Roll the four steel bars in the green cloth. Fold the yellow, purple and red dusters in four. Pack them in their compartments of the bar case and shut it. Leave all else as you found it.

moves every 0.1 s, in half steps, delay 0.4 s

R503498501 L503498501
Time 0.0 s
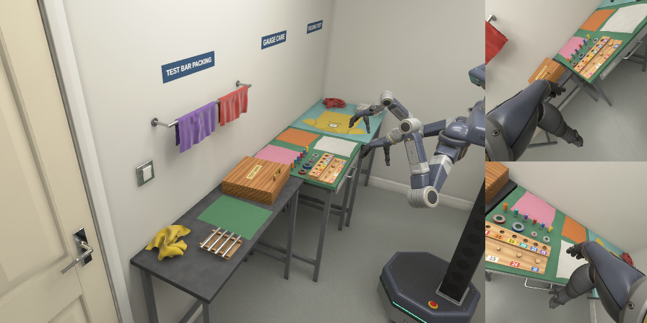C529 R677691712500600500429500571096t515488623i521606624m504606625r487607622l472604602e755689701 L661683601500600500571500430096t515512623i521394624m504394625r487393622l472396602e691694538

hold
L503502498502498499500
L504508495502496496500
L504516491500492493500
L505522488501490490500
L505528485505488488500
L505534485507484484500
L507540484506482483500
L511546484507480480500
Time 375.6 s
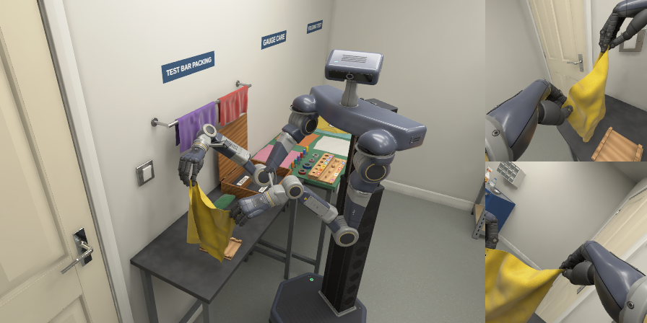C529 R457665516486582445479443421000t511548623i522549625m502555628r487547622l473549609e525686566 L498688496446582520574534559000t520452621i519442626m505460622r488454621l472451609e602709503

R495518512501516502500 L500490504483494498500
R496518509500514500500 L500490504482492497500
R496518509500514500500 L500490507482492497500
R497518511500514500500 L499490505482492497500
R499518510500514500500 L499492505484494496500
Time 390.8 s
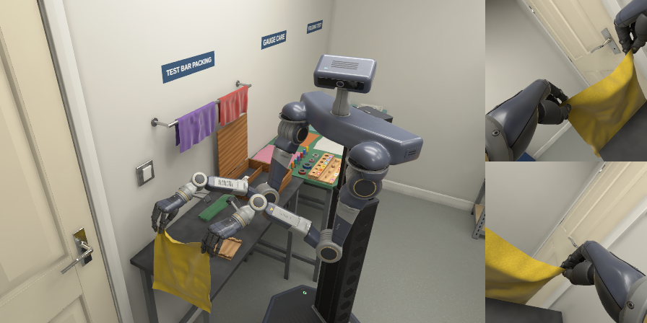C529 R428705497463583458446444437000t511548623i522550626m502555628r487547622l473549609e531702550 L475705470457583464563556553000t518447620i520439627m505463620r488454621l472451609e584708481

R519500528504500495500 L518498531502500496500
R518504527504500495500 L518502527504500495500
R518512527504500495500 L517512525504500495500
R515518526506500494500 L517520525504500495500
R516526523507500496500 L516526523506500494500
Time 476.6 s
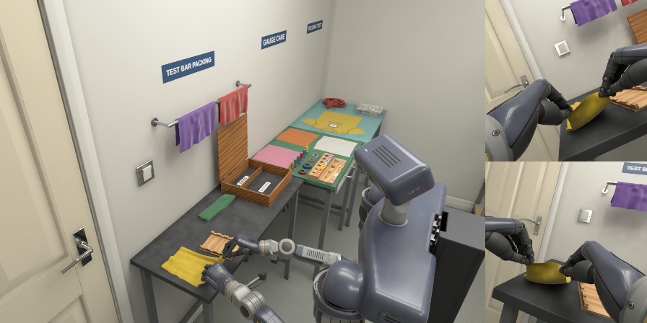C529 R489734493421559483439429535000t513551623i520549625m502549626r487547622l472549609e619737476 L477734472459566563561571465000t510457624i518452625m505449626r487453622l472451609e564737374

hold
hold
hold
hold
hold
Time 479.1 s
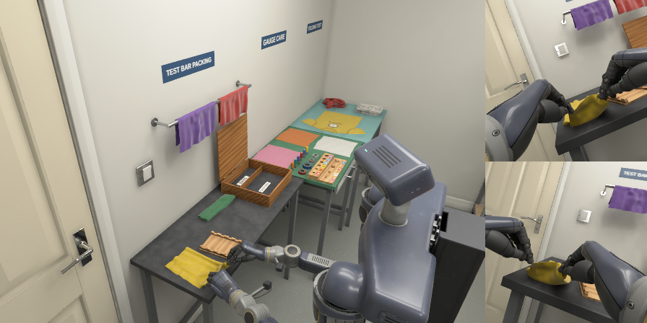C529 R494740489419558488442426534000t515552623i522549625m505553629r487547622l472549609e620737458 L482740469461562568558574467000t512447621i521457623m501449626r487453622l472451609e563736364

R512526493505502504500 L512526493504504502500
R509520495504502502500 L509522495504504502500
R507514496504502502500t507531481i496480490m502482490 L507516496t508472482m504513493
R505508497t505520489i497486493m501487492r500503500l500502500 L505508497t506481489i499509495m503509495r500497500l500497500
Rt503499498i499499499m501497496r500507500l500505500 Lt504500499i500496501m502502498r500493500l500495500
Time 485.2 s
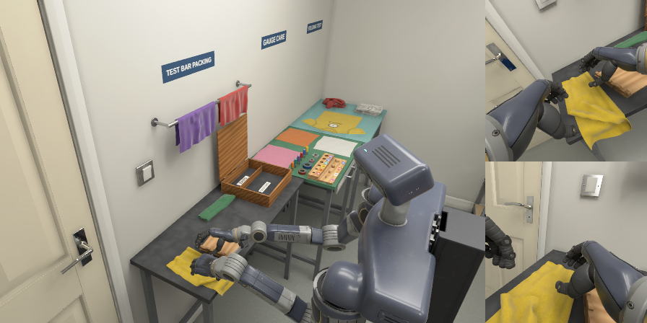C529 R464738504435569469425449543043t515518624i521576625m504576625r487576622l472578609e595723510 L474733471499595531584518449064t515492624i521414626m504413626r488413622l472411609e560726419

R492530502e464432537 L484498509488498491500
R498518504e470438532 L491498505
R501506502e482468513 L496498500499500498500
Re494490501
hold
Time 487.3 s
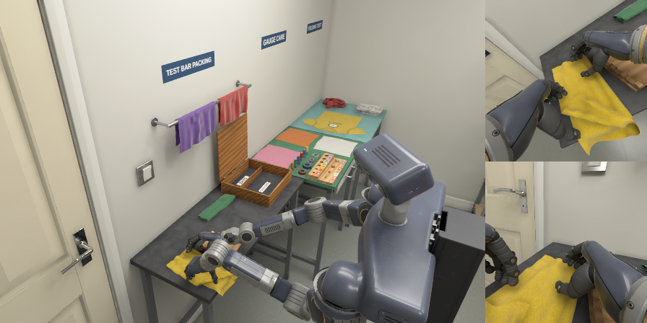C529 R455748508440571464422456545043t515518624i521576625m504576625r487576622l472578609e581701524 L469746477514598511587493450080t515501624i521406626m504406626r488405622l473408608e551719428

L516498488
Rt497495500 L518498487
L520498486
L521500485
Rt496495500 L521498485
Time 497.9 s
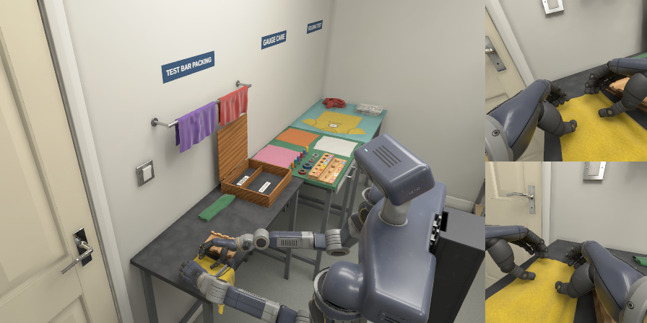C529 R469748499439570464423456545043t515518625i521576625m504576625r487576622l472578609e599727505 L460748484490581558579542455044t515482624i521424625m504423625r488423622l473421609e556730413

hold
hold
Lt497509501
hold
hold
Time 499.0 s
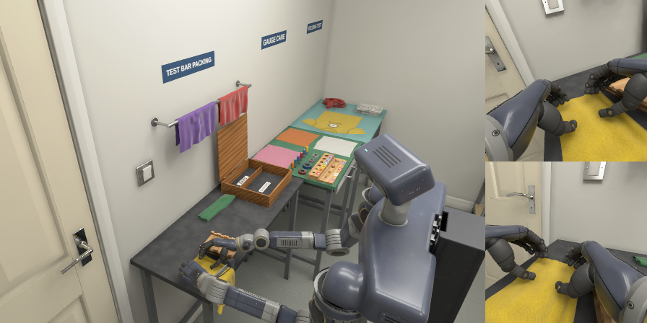C529 R469748499439570464423456545043t515517624i521576625m504576625r487576622l472578609e599727505 L460748484490581558579542455044t515482625i521424625m504423625r488423622l473421609e556730413

R500506500 L500508500t497509499
R497506502 L497508502
R492506502t496494500 L492508502
R487508505 L489508504
R483508507t495497500 L485510506t497505500
R480510509t495499500 L480510509t497503500
R480510509t494500500 L480510509t496502501
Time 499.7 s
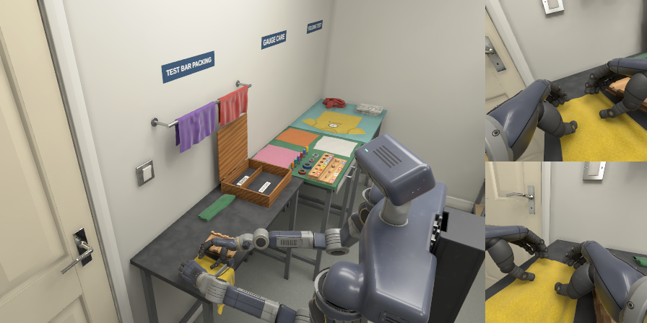C529 R469747500439570464423456546046t515515625i521576625m504576625r487576622l472578609e598726505 L459748484490581558579542455046t515485624i521424625m504423625r488423622l473421609e555730414

R480510509t494500500 L481510511t495501501
R480510509t494500500 L481510511t495500501e486488515
R481508511t493500500 L480510509t494500500e486488515
R480508509 L480510509e484490512
R480508509 L482510508t493501499e483490510
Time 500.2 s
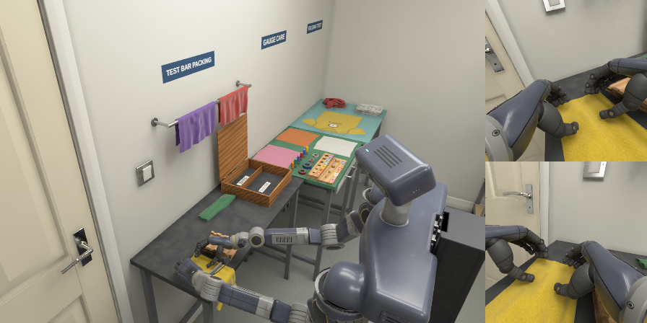C529 R465748502439571464422457546046t516515625i521576625m504576625r487576622l472578609e594723509 L455747486491581558579542455048t517487624i521424625m504423625r488423622l473421609e551727417

R480508509502498499500 L482508508
R480508509 L482508508t494502500
R481508507t494497499e465448532 L480508509
R481508504e457426537 L480508509
R483508510e452418533 L482508508
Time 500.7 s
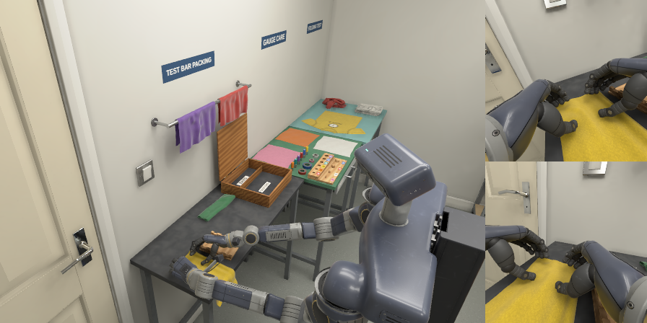C529 R459748505439571463422457545043t515518625i521576625m504576625r487576622l472578609e588717514 L450748489491581558579542455044t516483624i521424625m504423625r488423622l473421609e547724421

R484508516e458436515 L483508507t496504500
R487506510t494495500e467460503 L487510505
R490506506e476476498 L490510506
R493506504e484488496 Lt496505500
Re491496496 L498508501
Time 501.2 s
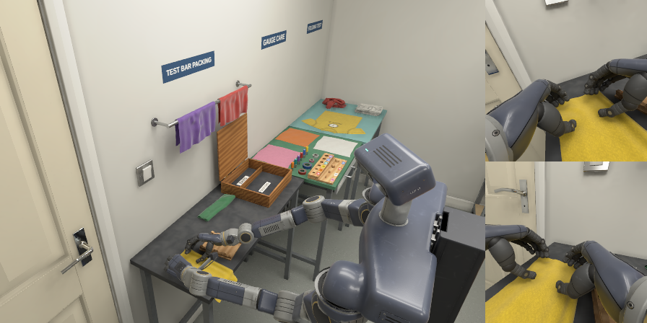C529 R454748507440571463422457545042t515519624i521576625m504576625r487576622l472578609e578700524 L445748492490581558579542455043t514481624i521424625m504423625r488423622l473421609e542721424

R500508500t495496500 Lt496505500
Lt496505500
hold
Rt495496501 Lt497505500
Lt497506500
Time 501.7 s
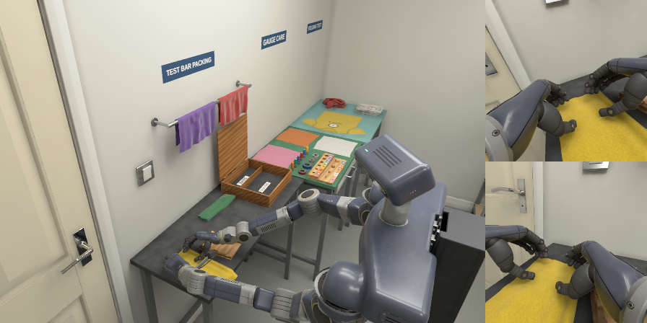C529 R452748509440571463422457545043t515518624i521576625m504576625r487576622l472578609e573693524 L443748493490581558579542455043t514482624i521424625m504423625r488423622l473421609e540719425

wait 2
R502498496505502501500e511522496 L502500499502502503500t497506501
R505486497506502503500e532552491 L503488498503502505500
R509476495506502506500e528538497 L508480493504500507500
R513474495506502506500t498498499 L513476490504500507500
R516474491508502505500t503502499 L514476492504500507500t502497500
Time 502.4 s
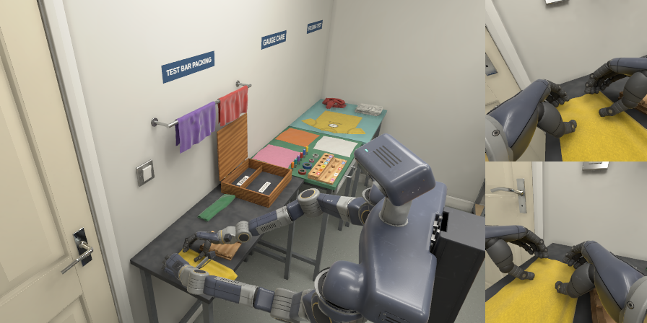C529 R452748509440571464422457545043t515517625i521576625m504576625r487576622l472578609e573693524 L443748493490581558578542455044t514483624i521424625m504423625r488423622l473421609e540719425

R523476489506502506500t504503500 L519480489504500507500t503495500
R535480484507502508500t504503500 L530482480506500510500
R549480476508502509500 L544482472507500512500
R559482470510502508500 L554482466507502512500t501499499
R567484468510502508500 L561484462508502509500
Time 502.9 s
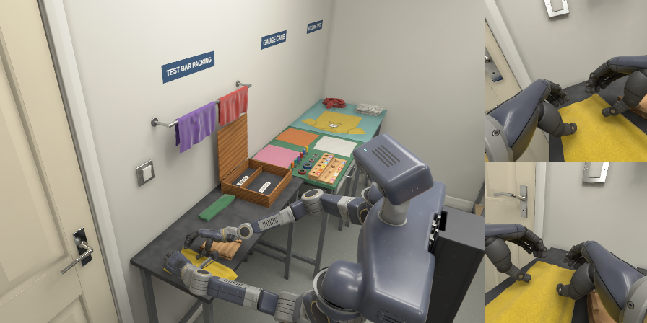C529 R454743508436571469425451543046t512515624i521576625m504576625r487576622l472578609e578694526 L445743492485578561576548456048t513486625i521424625m504423625r488423622l473421609e543722423

R569488464509500511500 L565490457508500509500
R571490463509500511500e545512513 L568492458506500510500
R569492464508502509500e546520508 L566494459506500510500
R567496463508502509500 L565498460509500511500
R566500461509500511500 L565502460509500511500
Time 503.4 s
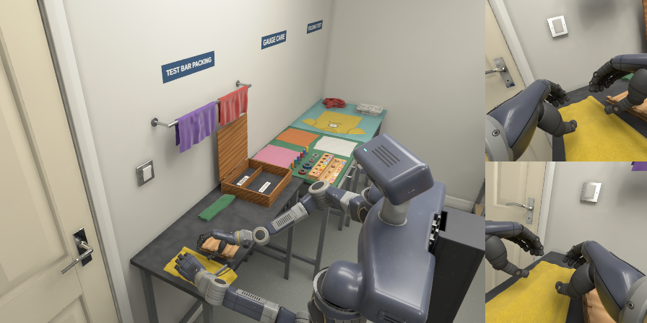C529 R471738501429567477431440540043t515517624i521576625m504576625r487576622l472578609e589689535 L460738482477572566569560459044t515483624i521424625m504423625r488423622l473421609e558733407

R567504463512500512500 L565504460508502514500
R570510461513502513500e542532492 L566508459509502516500
R568516462511502515500e535532489 L569516459509500516500
R562522464509500516500e529532486 L567520463511500515500
R548526472509500516500e518530483 L550526471510500513500e477472421
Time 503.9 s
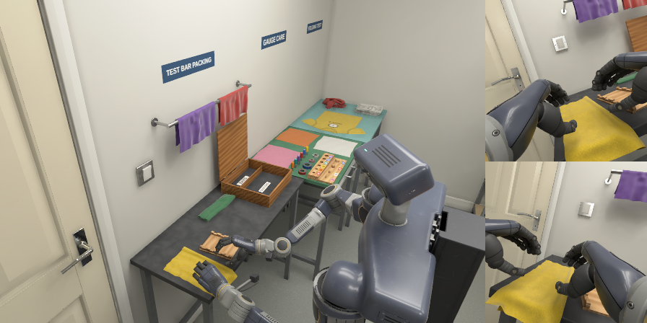C529 R487737493423562483437431536043t515517624i521576625m504576625r487576622l472578609e600694536 L475737473470565570563569463044t515483624i521424625m504423625r488423622l473421609e564738382

R529532483509502511500e504526484 L530532484507502512500
R512540493507500508500e493524483 L513540495505502509500
R502550496e487522482 L504548500503500505500
R500552500501500502500e487522482 L500550500
R498544501501500502500e486518485 L498544501501500502500
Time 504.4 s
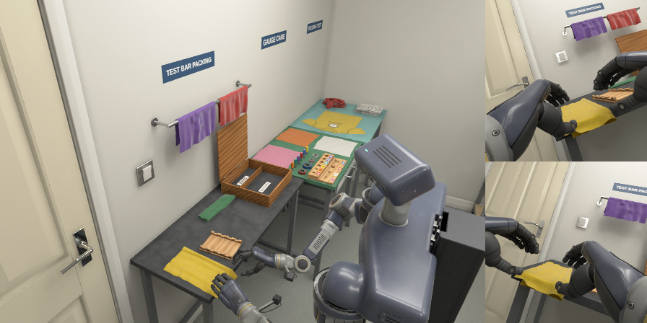C529 R503742485415552490448420530043t515517624i521576625m504576625r487576622l472578609e609703533 L490742463462554575553579470044t515483624i521424625m504423625r488423622l473421609e561732350

R498530501 L498530501
R500514500 L500514500
hold
hold
hold
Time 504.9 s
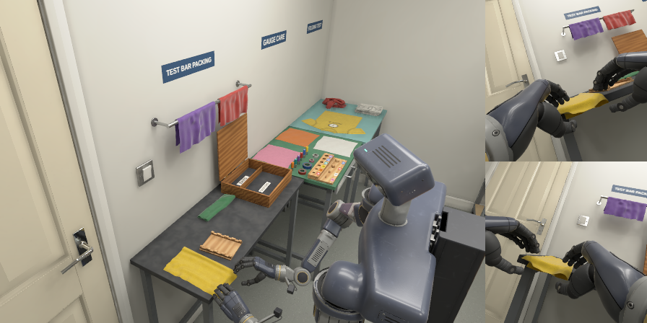C529 R503754485413549491450418528043t515517624i521576625m504576625r487576622l472578609e606709528 L491754464460551576549582471044t515483624i521424625m504423625r488423622l473421609e555731349

hold
hold
R500498500
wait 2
R488498500505506504500t500497500i500504500m500504500r500504500l500504500 L491498505503500505500t500504500i500496500m500497500r500497500l500496500
R478496502510512506500t500496500m500505500l500505500 L481496511505500509500i500495500m500496500r500496500
R473496505508508505500t500493500i500507500m500507500r500507500l501505500 L477496516504500507500t500506500i500494500m500494500r500494500l500495500
R472498512t500496500i500503500m500503500r500503500l500503500 L476498514t500503500i500497500m500497500r500497500
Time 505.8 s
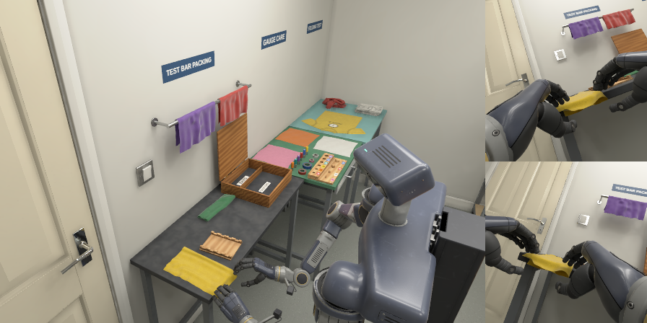C529 R503755485414549491450418528043t515517624i521576625m504576625r487576622l472578609e606710527 L491755464460551576549582471044t515483624i521424625m504423625r488423622l473421609e554731349

R476498514t500496500i500504500m500503500r500504500l500504500 L476498514t500504500i500497500m500496500r500496500l500496500
R479496515m500502500e482494501 L478496513
R481496511e482494501 L481496511i500498500
R483498510e486496499 L484498509
R488498507 L490498506e507506519
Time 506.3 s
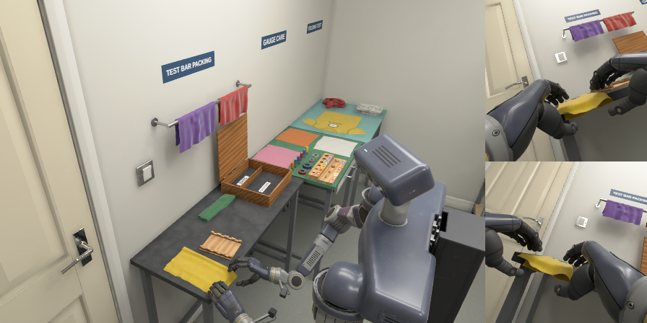C529 R497755487412547498454415527056t514512624i521582625m504582625r487583622l473584609e603713524 L486755467458547577545585473055t515488624i521418625m504418625r488417622l473416609e552733354

R495496503 L495496503e512506516
R502492499 L499492498e508502505
R507486496 L505486497e504500495
R509484495 L510484494
R510484494t501501500r500497500l500496500 L512482493t500498500i500502500m500503500r500503500l500503500
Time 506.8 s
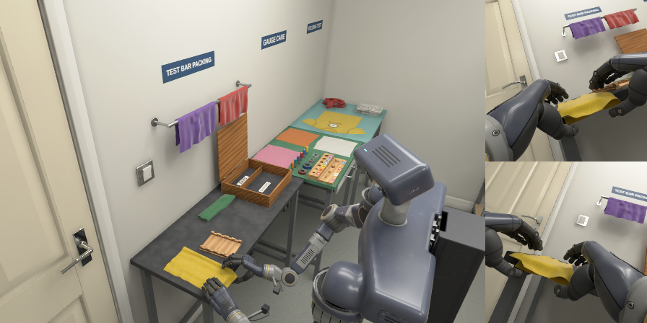C529 R492754490412547498454415527059t514510624i521584625m504584625r487585622l472587609e599711524 L480754470458547577546585473060t515490624i521416625m504416625r488415622l473413609e551734359

R510482494t501507500i500497500m500499500r500494500l500494500 L510484494t500493500m500501500r500506500l500506500
R507482496t500504500m500497500r500497500l500498500 L507484496t500496500i500503500m500503500r500503500l500502500
R502488499t500507500i500496500m500498500r500496500l500497500 L501486497t500493500i500503500r500505500l500504500
R498492501t501517497i499490499m500494499r500496500l500496500 L498490501t501483498i500509499m500506499r500504500l500504500
R495496503t500502500i500496500m500495500r500497500l500497500 L495496503t500500501i500501500m500502500
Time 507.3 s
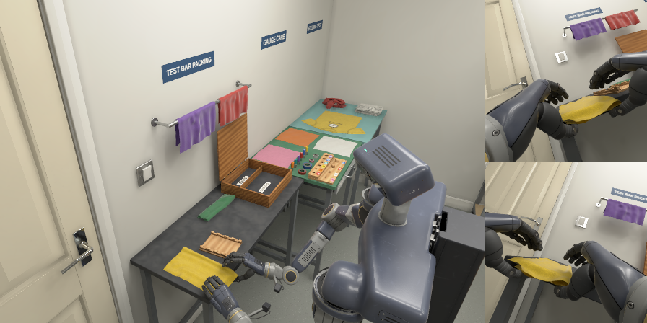C529 R493751489412547498454415527059t515510624i521584625m504584625r487584622l472586610e601711525 L481751469458547577546585473059t515490624i521416625m504416625r488416622l473414609e553734358

R493498504t500500501i500496500m500495500r500496500l500496500 L495498503t501491499i500507500m500505500r500505500l500505500
R497496502t499495501m500496500 L497496502t499504501i500502501m500503501r500502500l500502500
R500492500t500506499i500497500m500501500r500496500l500496500 L500494500t500495499i500503500m500501500r500503500l500503500
R502492499t500509499i500496500m500501500r500496500l500496500 L502490499t500492499i500502500m500501500r500504500l500504500
R503494498m500501500 L503492498i500503499m500501499
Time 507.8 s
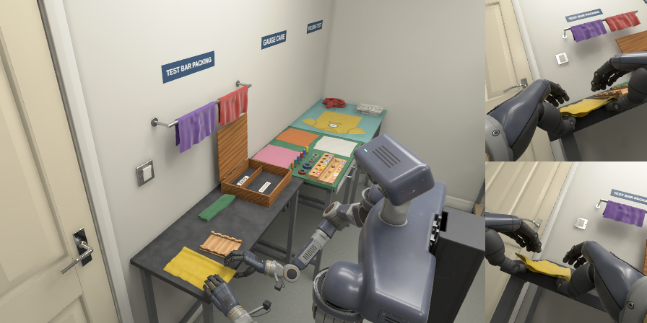C529 R493749489412547498454415527038t516524623i521575625m504578625r487577622l472579610e602710526 L481749469458547577546585473039t516476624i521424625m504421625r488423622l473421609e553734358

R502494499m500499500r500498500
Rt500505499i500498500m500497500r500498500l500498500 Lt499493499i500502500m500502500r500502500l500502500
Rt500495500i500501500m500495500r500501500l500501500 Li500501500
R502500499t500494501i500501500 Li500501500
Lt498503500i500499500m500502500r500497500l500497500
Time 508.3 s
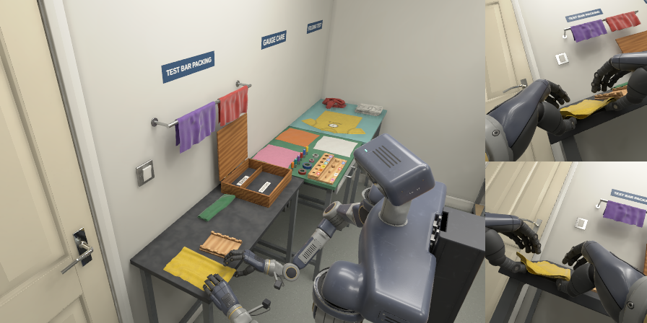C529 R493747489412547498454415527035t516524624i521572625m504577625r487572622l472574610e602710527 L481747470458547577546585473036t516477624i521428625m504424625r488429622l473427609e554734358

hold
Lt498503500
Rt499498500 Lt498502500
L502498499
hold
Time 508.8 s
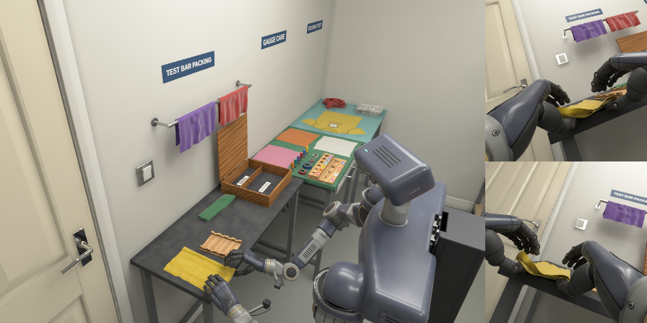C529 R493747490412547498454415527034t515523624i521572625m504572625r487572622l472574610e602710527 L481747469458547577546585473033t516476624i521429625m504426625r488430622l473428609e554734358

Rt499497500 Lt499500500
Lt500499500
Rt499499500i500498500m500498500r500498500l500498500 Lt501497500i500502500m500502500r500503500l499502500
R503496498t500502500m500500501r500495500l500495500 L501496497500498500500t501496500i500501500m500501500r500505500l499505500
R505494497t500509499i500496500m500499500 L502492496t501492499i500503500m500501500r500505500l500505500
R506496499502502499500t501515497i500493499m500497499r500496500l500496500 Lt500492499i500503500m500501500r500504500l500504500
R504500500t501516496i500492498m500495498r500497500l501497500 L503498498t500493499i500503500m500502500l500503500
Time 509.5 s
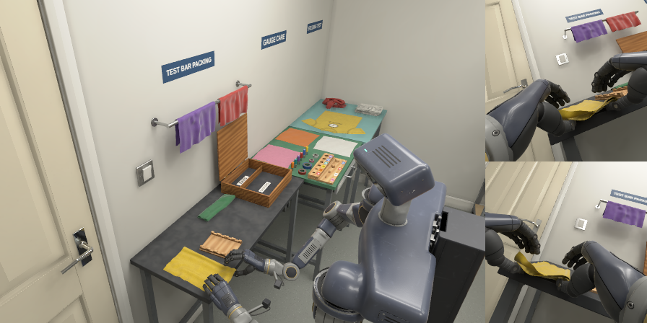C529 R493747490412547498454415527034t515523624i521572625m504572625r487572622l472574610e602710527 L481747470458547577546585473037t514480624i521428625m504428625r488427622l473425609e554734358

R503502498500500500500t500498501i500498500m500496500 L505502497t500494499i500504500m500503500r500503500l500503500
R502504496t499495503i500499501m500497501r500497500l500497500e494496501 L505504497t500499501i500504500m500504500r500504500l500504500
R504504495m500498501r500497500 L505504497t500500501i500504500m500504500
R503504498t500501501i500497500m500496500r500495500l500496500 L505504497t500499501i500504500m500504500r500505500l500505500
R504504500i500496500m500496500 L505504497t500497500i500504500m500504500
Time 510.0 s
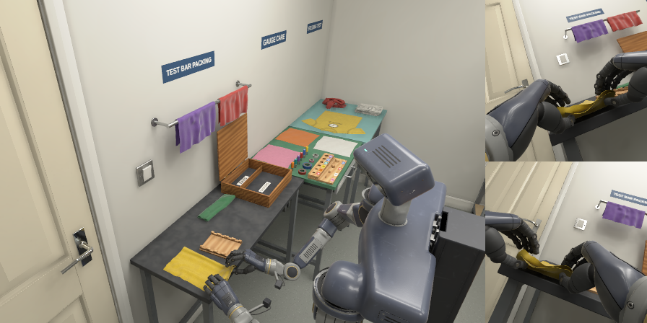C529 R493747489412547499454415526012t516538621i521563624m504567624r487566622l472568610e603710527 L481746469457547577546585474024t515471623i521433625m504430625r488434622l472432609e554734358

R505504497t500505500i500496500m500496500r500495500l500495500 L503504498t500496500i500504500m500504500r500505500l500505500
R505504497i500496500m500496500 L503504498t500496500i500504500m500504500
R503504498t500504500i500496500m500496500r500496500l500495500 L505504497t500496500i500504500m500504500r500504500l500504500
R503504498t500504500i500496500m500496500r500494500l500494500 L505504497t500496500i500505500m500504500r500506500l500506500
R504502495t500504500i500496500m500496500r500494500l500494500 L503504498t499496500i500505500m500505500l500506500
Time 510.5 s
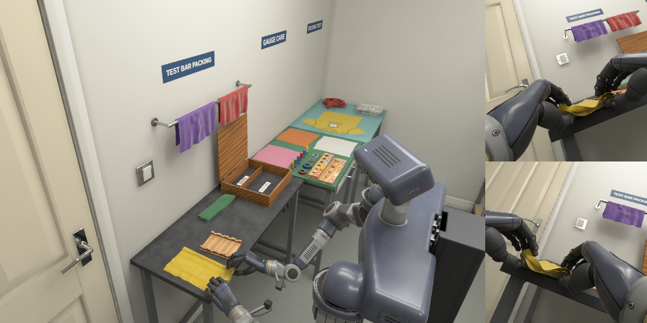C529 R494748489412547499454415527014t515533624i521561625m504562625r487560622l472563610e603710527 L482748469457547577546585474015t515468624i521439625m504437625r488440622l472438609e555734357

R503502498t500504500i500495500m500496500r500494499l500494500 L503502498t499496500i500505500m500505500r500506499l500506500
R503502498t500505500i500495500m500496500r500494499l501494499 L503500498t500496500i500505500m500505500r500506499l500506500
Rt500506500i500495500m500495500 Lt500495500i500505499m500505500
Rt500507499i500493499m500495500 Lt500494500i500506499m500505500
Rt500504499m500494500l500499500 L502500499t500492499i500506498m500505500
